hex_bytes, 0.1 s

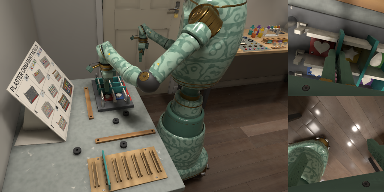R 39 688 1489, 0 100 0, 13 0 99, 110. L -143 617 918, 0 100 0, -31 0 95, 5. Base. Camera 679, 5 58 82, 100 -8 0

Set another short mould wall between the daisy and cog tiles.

800800800800800800000809805819800800800FFF800800800
